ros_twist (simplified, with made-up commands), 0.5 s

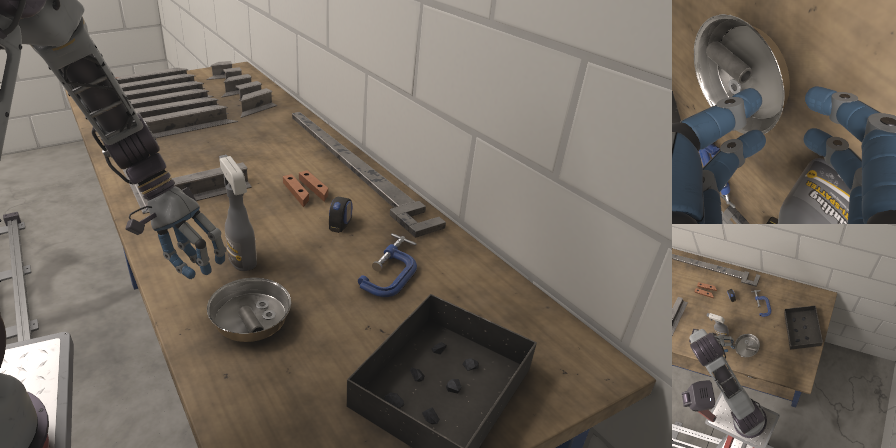R 563 304 989, 33 -41 -85, -53 66 -53, 31, tips 18 -24 147, 18 24 147, -18 24 147, -18 -24 146. Base. Camera 504 -559 1623, 29 78 -55, 94 -34 0

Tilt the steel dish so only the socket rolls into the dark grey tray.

twist: {linear: {x: 0.035, y: -0.050, z: -0.085}, angular: {x: 0.00, y: 0.00, z: 0.00}}
gripper: {position: 0.032}
thumb: {thumb_x: 0.000, thumb_y: 0.000, thumb_z: 0.000}
index: {index_x: 0.000, index_y: 0.000, index_z: 0.000}
middle: {middle_x: 0.000, middle_y: 0.000, middle_z: 0.000}
ring: {ring_x: 0.000, ring_y: 0.000, ring_z: 0.000}
cmd_vel: {linear: {x: 0.000, y: 0.000}, angular: {z: 0.000}}
